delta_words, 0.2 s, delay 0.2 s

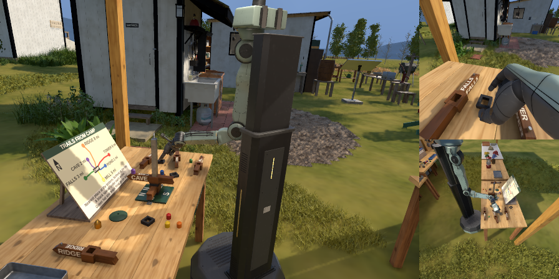R -276 681 1597, -56 82 11, 14 -4 99, 36, tips 19 19 148, 20 94 150, 8 53 90, -13 48 80. Base. Camera 740, 2 33 94, 100 -5 0

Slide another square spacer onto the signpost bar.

R left 9 down 38 away 16 tipaway 0 close 8t500505500i500493500m500499500r500501500 B500500500
